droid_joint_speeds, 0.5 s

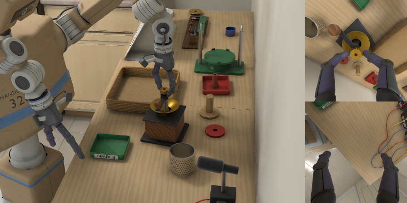R joints 150 22 -120 127 -50 23 -150, 349 -150 200, 27 11 -96, 94 -26 24, 126, tips 0 -74 146, 0 74 147. L joints 136 25 -127 92 -74 39 124, 419 274 185, 0 0 -100, -90 43 0, 35, tips 0 26 146, 0 -26 146. Torso joints 500. Base. Camera 1130 -925 1025, -45 71 -54, 86 52 -3

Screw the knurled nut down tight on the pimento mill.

[0.00, 0.00, 0.00, 0.00, 0.00, 0.00, 0.00, 0.00, 0.000, 0.000, 0.000, 0.000, 0.000, 0.000, 0.02, 0.01, -0.02, 0.02, 0.04, 0.01, 0.45, 0.90, 0.000, -0.014, -0.004, 0.000, 0.018, -0.004, 0.000, 0.000, 0.000, 0.000]
